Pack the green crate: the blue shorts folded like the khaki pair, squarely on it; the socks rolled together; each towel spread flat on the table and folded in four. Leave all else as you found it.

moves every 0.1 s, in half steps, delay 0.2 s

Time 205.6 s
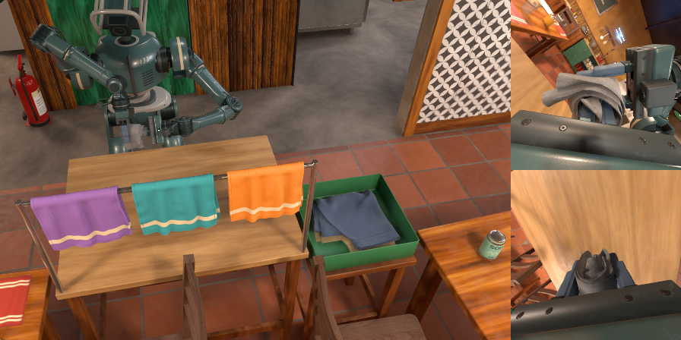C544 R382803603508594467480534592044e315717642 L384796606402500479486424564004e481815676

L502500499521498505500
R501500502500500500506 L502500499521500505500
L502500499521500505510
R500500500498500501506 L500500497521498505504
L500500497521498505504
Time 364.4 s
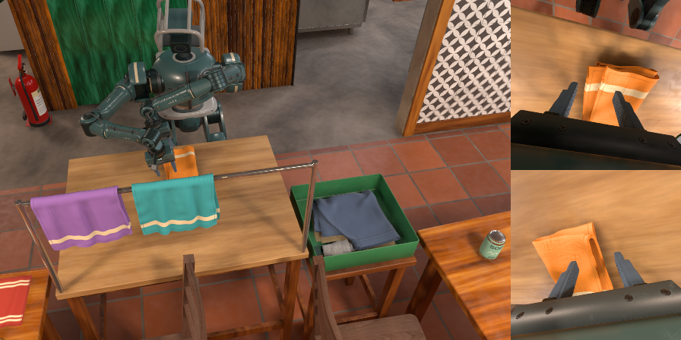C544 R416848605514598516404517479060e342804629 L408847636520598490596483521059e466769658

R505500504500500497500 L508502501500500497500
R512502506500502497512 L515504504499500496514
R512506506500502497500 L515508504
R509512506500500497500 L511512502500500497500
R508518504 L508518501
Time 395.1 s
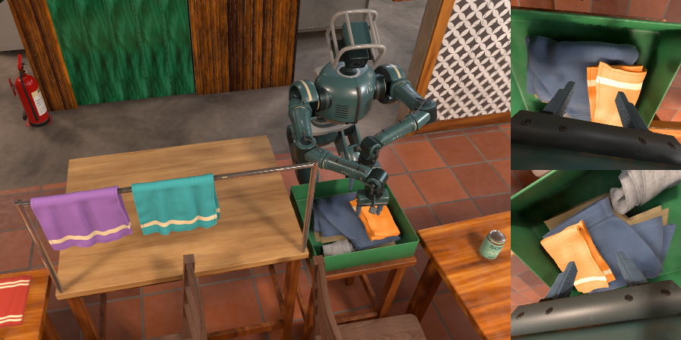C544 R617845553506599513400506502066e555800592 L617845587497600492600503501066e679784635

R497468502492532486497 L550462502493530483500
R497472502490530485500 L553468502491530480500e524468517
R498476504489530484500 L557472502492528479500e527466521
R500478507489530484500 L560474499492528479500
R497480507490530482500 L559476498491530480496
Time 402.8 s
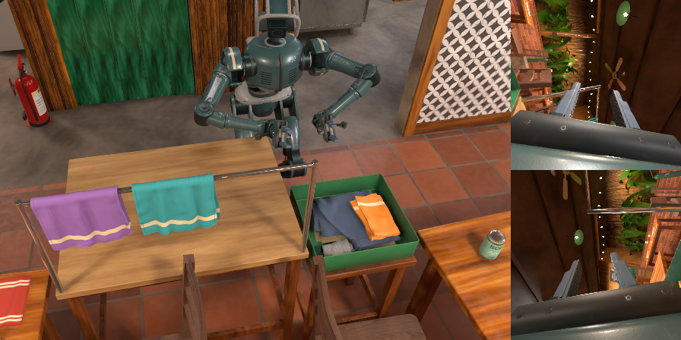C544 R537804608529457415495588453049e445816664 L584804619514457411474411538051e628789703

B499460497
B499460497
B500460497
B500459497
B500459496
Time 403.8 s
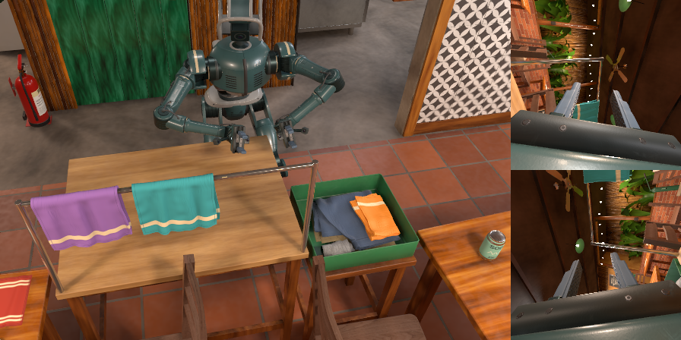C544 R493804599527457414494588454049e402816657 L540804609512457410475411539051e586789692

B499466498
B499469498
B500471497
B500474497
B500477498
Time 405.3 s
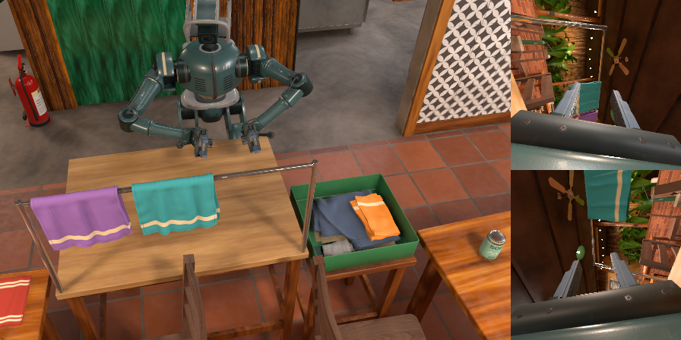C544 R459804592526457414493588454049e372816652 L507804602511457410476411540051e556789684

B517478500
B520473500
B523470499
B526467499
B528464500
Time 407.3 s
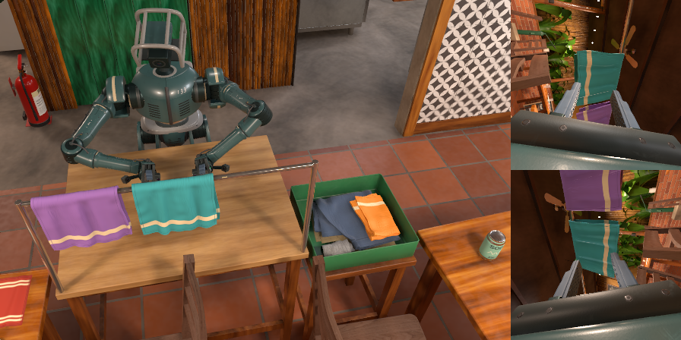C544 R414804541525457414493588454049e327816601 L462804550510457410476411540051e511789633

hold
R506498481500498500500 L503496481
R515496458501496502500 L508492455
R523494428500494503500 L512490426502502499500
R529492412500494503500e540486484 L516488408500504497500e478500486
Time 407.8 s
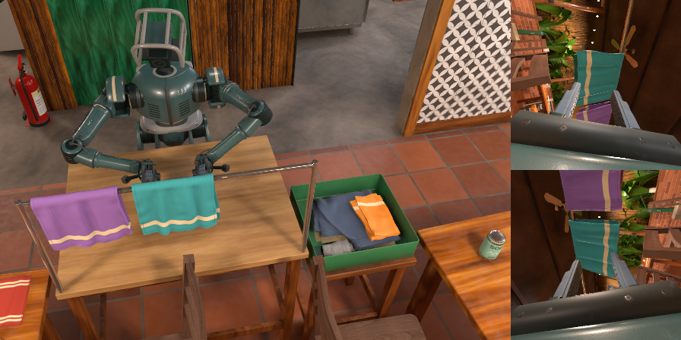C544 R415804539526457414494588454049e329816601 L462803548510457410476411540051e511790632

R532490402501492504500e549482483 L519486399500504497500e466500480
R535490403502492503500e556484483 L518486397e460502477
R532490402502492503500e565490484 L517486398502502499500
R531490405502492503500e570486485 L517486403503504498500
R526494421502494503500 L514488419
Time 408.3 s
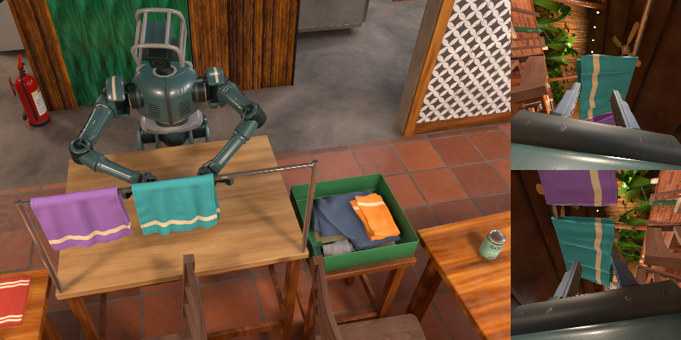C544 R423802515532458415494588454049e342813597 L467800524508457410476412540051e501791626

R520496445501496502500 L510492442502502499500
R511498470501498502500 L505496469
hold
hold
R500500500
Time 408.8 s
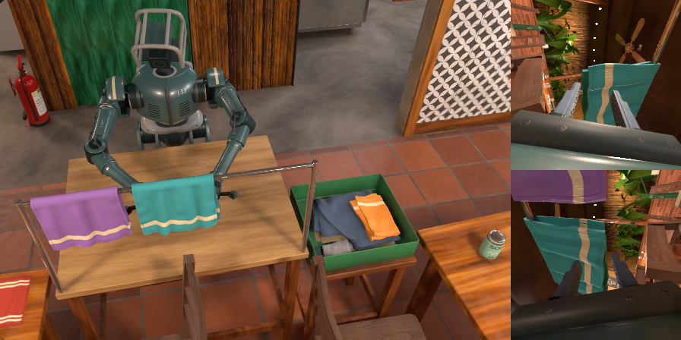C544 R428801500536459416494589454049e353811596 L470797508506458409475411540051e494795623

L499500498
R501498492 L499500496
R502498486 L497500492
R504498478498498501500 L497498485
R505498472 L496496481
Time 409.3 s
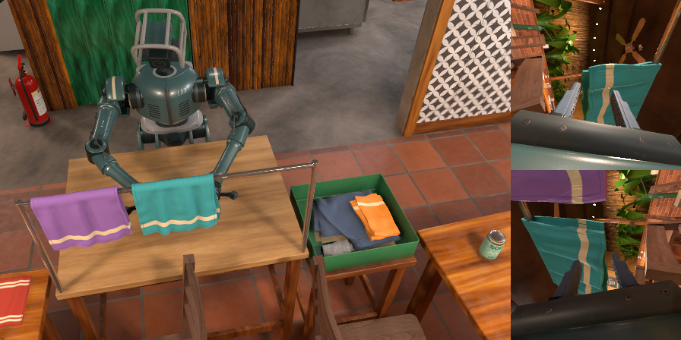C544 R428800499536459416494589454049e354811596 L470797507506458409475411539051e494795622

R506496467 L500494478
R507494468 L501494477
R507490471 L503490476
R506486474 L501486477
R503478483 L501476487
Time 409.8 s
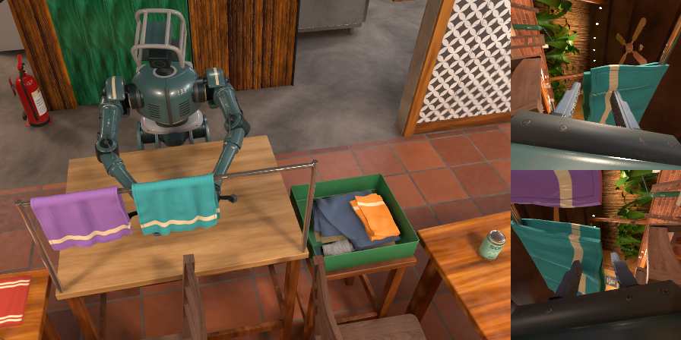C544 R430799491537459417494588453049e365810596 L470796502506458409475411539051e488798620

R501472494 L500470497
R498472501 L501470502
R500480503 L501480502
R500490500
hold
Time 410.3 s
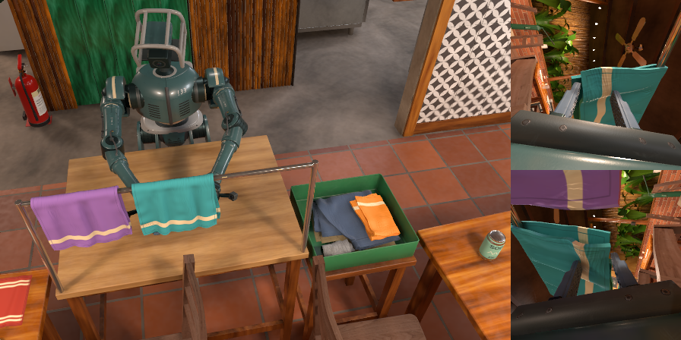C544 R430793489537459417494588454049e368808597 L470790500506458409476411539051e487796620

L500500500499500498497
L500500500499500498509
hold
hold
hold
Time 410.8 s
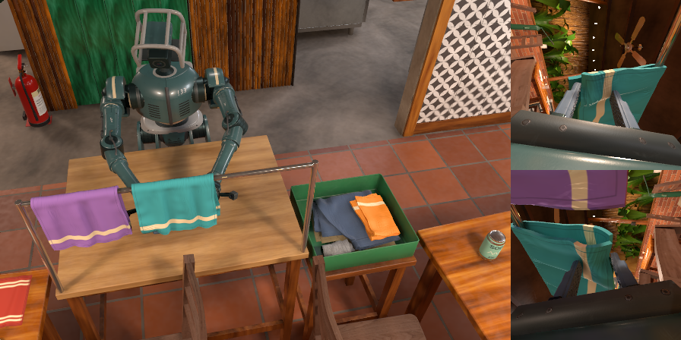C544 R430793489537459417494588454049e368807597 L470789500505458410475412540050e487796620

hold
hold
hold
hold
hold
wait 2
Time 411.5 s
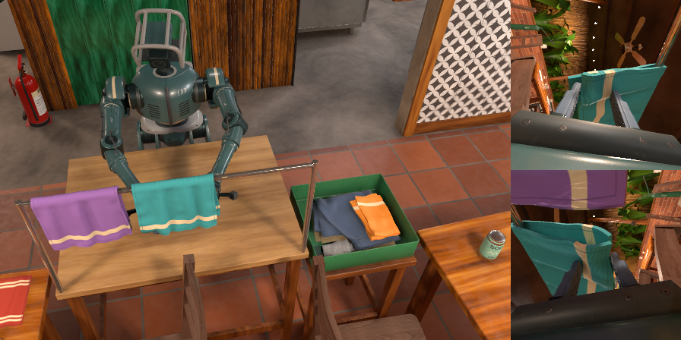C544 R430793489537459417494588454049e368807597 L470789500505458410475412540050e487796620

hold
R500500500500500500490 L500500500500500500490
R500500500500500500490
R500500500500500500490
hold
R500500500500500500494 L500500500500500500490
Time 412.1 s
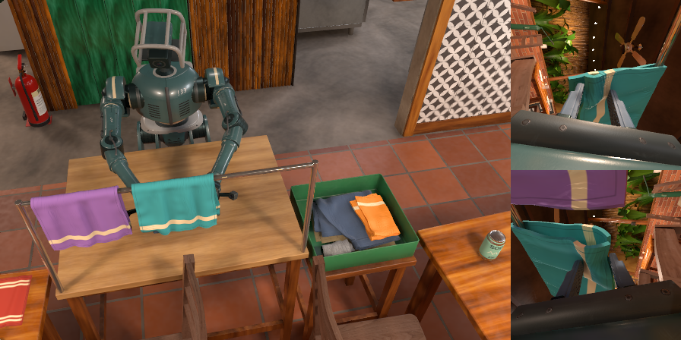C544 R430793489537459417494588454039e368807597 L470789500505458410475412540040e487796620

hold
hold
hold
R500500500500500500492 L500500500500500500490
hold
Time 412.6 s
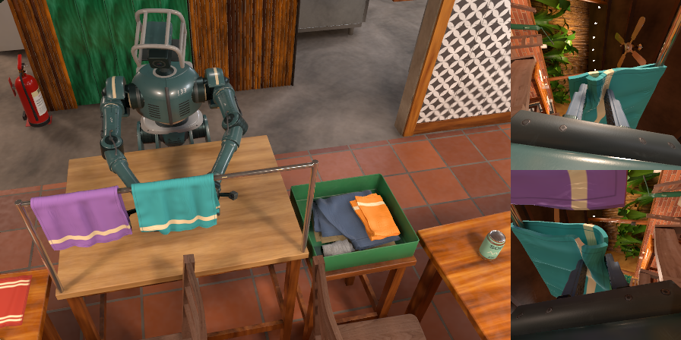C544 R430793489537459417494588454033e368807597 L470789500505458410475412540030e487796620

hold
hold
R500500500500500500495 L500500500500500500490
L500500500500500500490
L500500500500500500493
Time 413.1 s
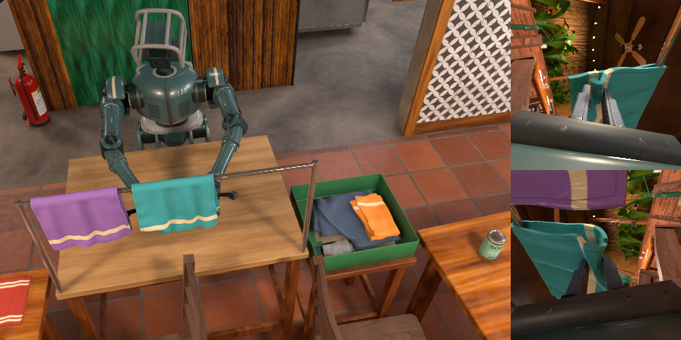C544 R430793489537459417494588454020e368807597 L470789500505458410475412540013e487796620

L500500500500500500493
R500500500500500500495
hold
hold
L500500500500500500505
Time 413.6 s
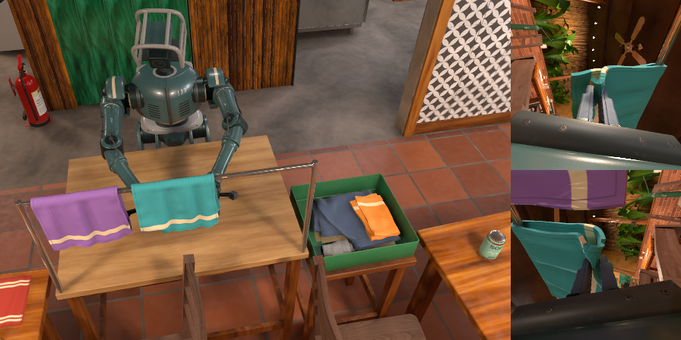C544 R430793489537459417494588454015e368807597 L470789500505458410475412540010e487796620

R500500500500500500497 L500500500500500500490
hold
hold
hold
hold
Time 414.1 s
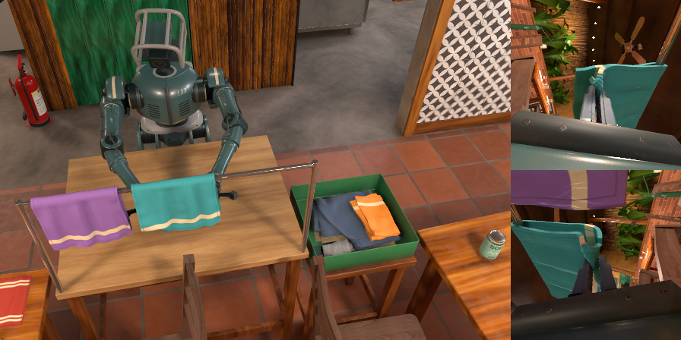C544 R430793489537459417494588454012e368807597 L470789500505458410475412540005e487796620

hold
hold
hold
hold
hold
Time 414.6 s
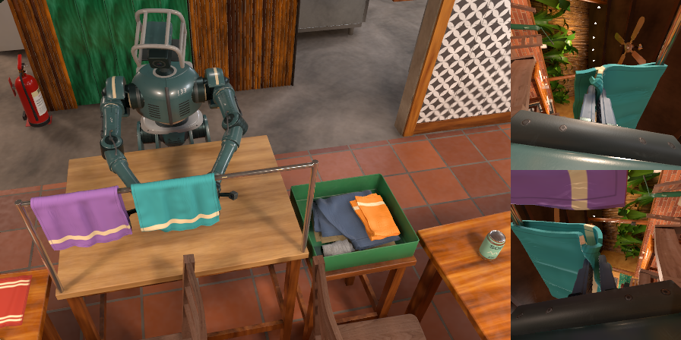C544 R430793489537459417494588454012e368807597 L470789500505458410475412540005e487796620

hold
hold
hold
hold
hold
R495500518502500499500 L496498512503500500500
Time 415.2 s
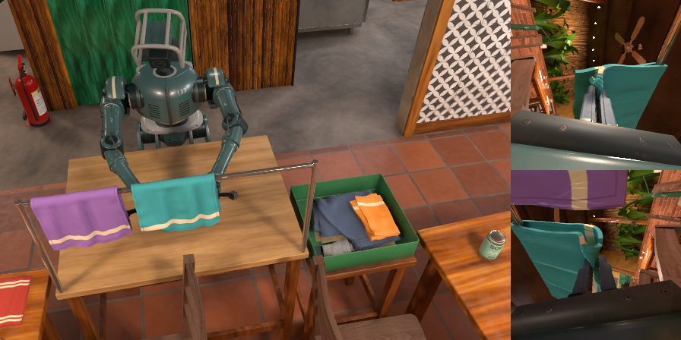C544 R430793489537459417494588454012e368807597 L470789500505458410475412540005e487796620

R491500536504502499500 L494498526506502501500e534468513
R483494556506502498500 L494492543507502503500e548452523
R485488569509502499500 L492488555509504503500
R484482575510500498500e413480505 L490482563511504505500
R484474575510498498500 L489474564512502506500
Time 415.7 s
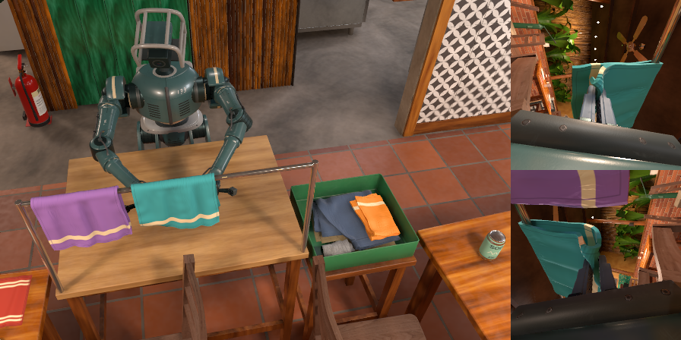C544 R428792497536461415495590457012e351808595 L469788507505461408476410537005e496787624

R484462572510498498500 L487464562511502509500
R485454566513496498500 L486456561511502509500e537448540
R489446561515496497500 L488450557511502509500e529444541
R488444557515498497500 L491446553513502508500e523444540
R491440550515500497500 L490442546513502508500e517448539
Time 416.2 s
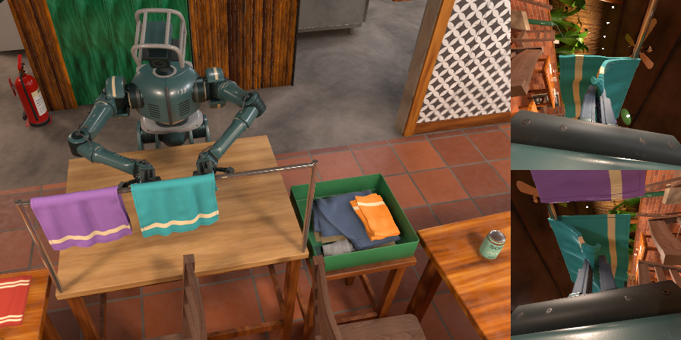C544 R424783516537471412497594467012e335799598 L465780523504471404483406528005e507774634

R489434544515500497500 L491438540513502508500e512448538
R494430536514498495500 L493436532511500509500e504450537
R493426529514498495500 L496432525511500509500e500452534
R496426522515498497500 L497430519514502510500e495454535
R495424518513498498500 L499428516514502510500e491454533
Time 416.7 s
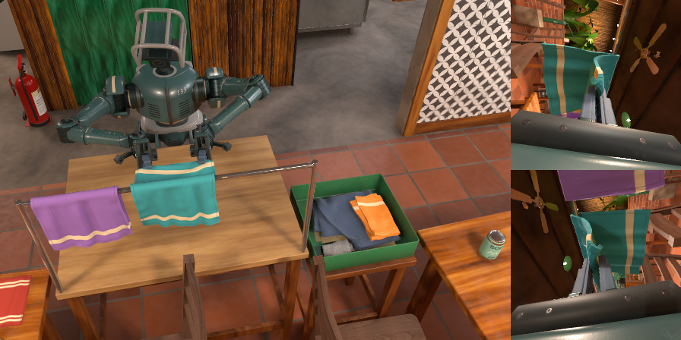C544 R421767528537481409500598480012e330785601 L463764534505481402491402518005e509761644

R498436511510498498500 L500440510510500508500e488464525
R499452506508500497500 L500456503506500505500e490474517
R500478500506500498500 L500478500
R500492500 L500492500
hold
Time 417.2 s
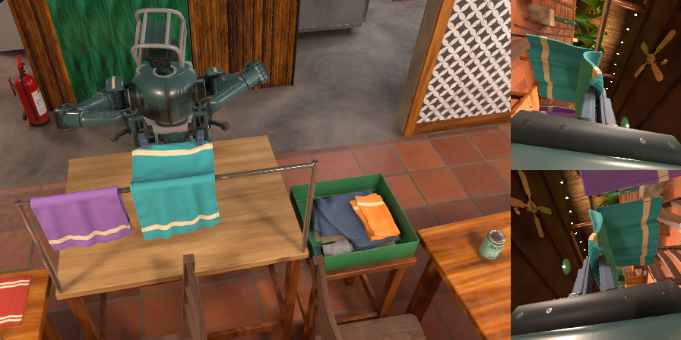C544 R421751531538489408503599489012e331775604 L462749537505490401498401510005e507753650

hold
L502500499501500502500
hold
L500500500
hold
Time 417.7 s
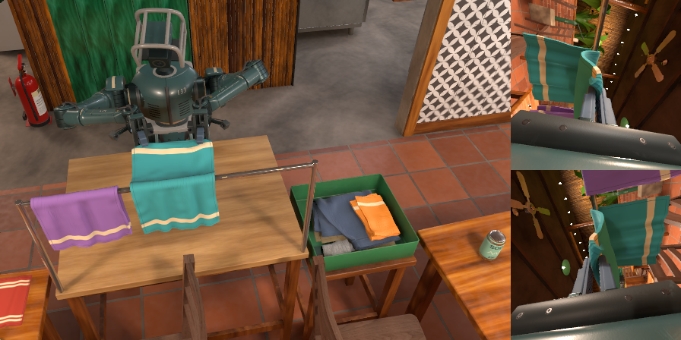C544 R421750531538490408503599490012e331775604 L462749537505490401498400510005e507753650

hold
hold
hold
hold
hold
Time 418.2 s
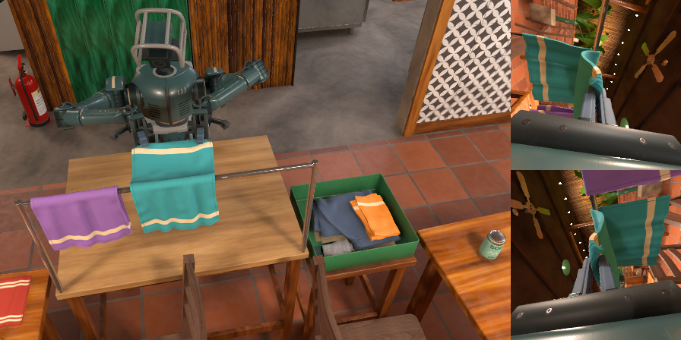C544 R421750531538490408503599490012e331775604 L462749537505490401498401510005e507753650

hold
hold
hold
hold
hold
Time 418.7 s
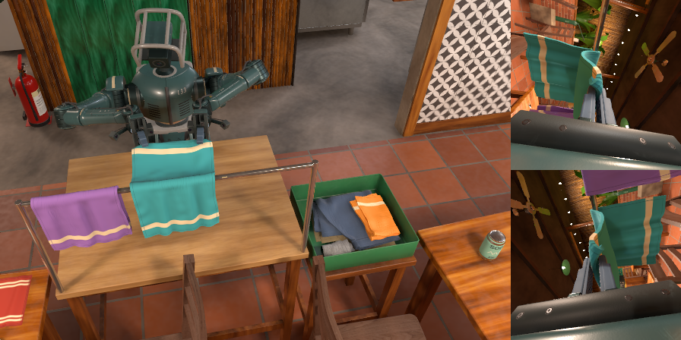C544 R421750531538490408503599490012e331775604 L462749537505490401498401510005e507753650

hold
hold
hold
hold
hold
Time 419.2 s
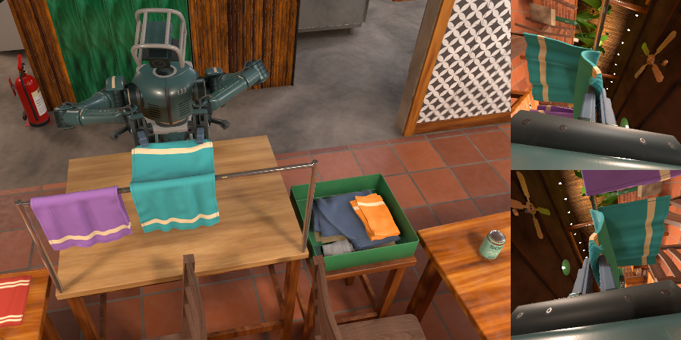C544 R421750531538490408503599490012e331775604 L462749537505490401498401510005e507753650

R500500500500500500488
hold
hold
hold
hold
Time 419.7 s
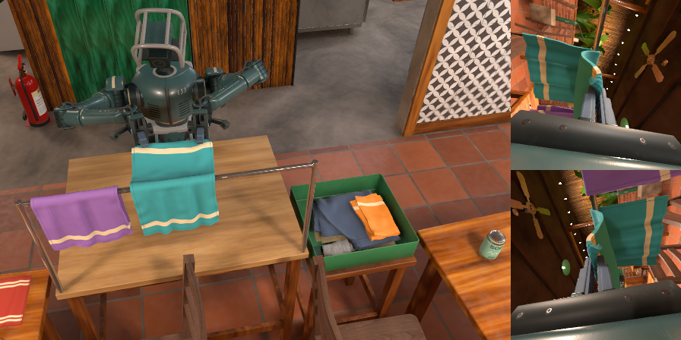C544 R421750531538490408503599490005e331775604 L462749537505490401498401510005e507753650

hold
hold
hold
hold
R498480504503500500500 L499482508503500500500
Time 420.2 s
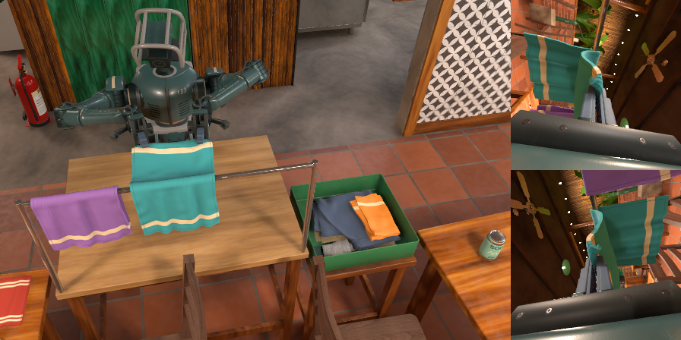C544 R421750531538490408503599490005e331775604 L462749537505490401498401510005e507753650

R497458509507500503500 L498460518507500500500
R495430521509500503500 L497432531511500502500
R492416527512500504500e511440526 L495418538514500502500e479450546
R492406530512500504500e513436530 L494408541514500502500e476450549
R491404533509500503500e518440529 L494406541511500502500e474458543
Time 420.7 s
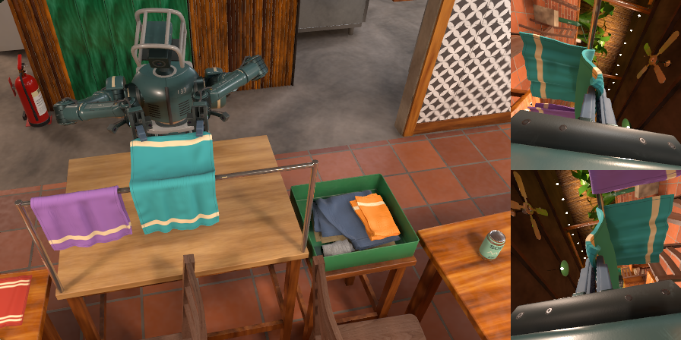C544 R420740533538495408501600495005e332767607 L462739542504495400499400505005e504746656

R491404536508500501500 L496406539508500501500e475468534
R491408536507500503500 L496410537507500503500e477476526
R490422531 L495424531506500501500e481482515
R492444523503502500500 L496444522e486488508
R495472511 L500472510
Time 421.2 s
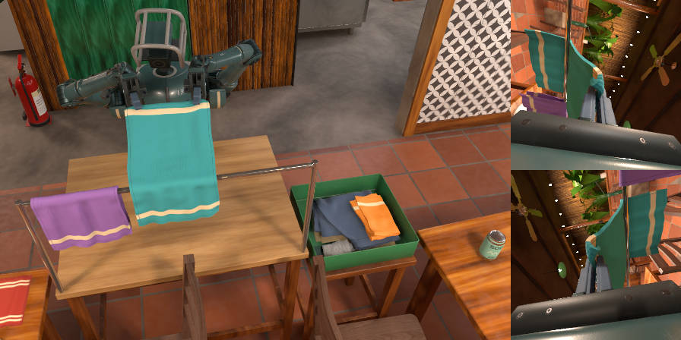C544 R418716542539503408499600502005e337754614 L460715552504503400501400497005e498738664

R497490502
hold
hold
hold
hold
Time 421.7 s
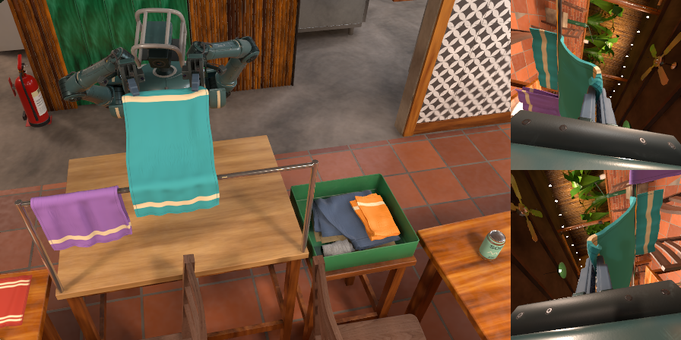C544 R417710544539504408499600503005e338752616 L459709554504503400500400497005e497737665

B497500500
B488499501
B473498503
B457496504
B446495505
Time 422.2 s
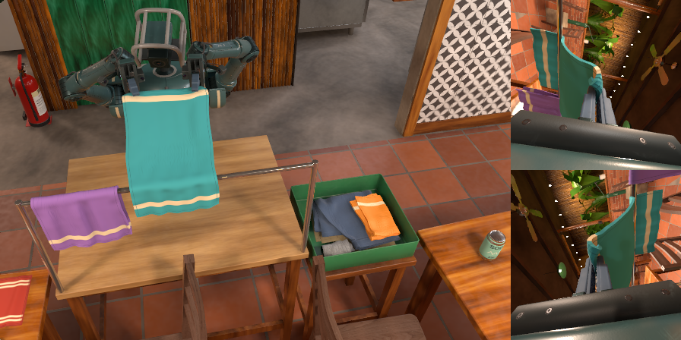C544 R417711547539504408499600504005e337752620 L459710556504504400500400496005e496737670

B441495505
B443496505
B451496504
B463497503
B478498502
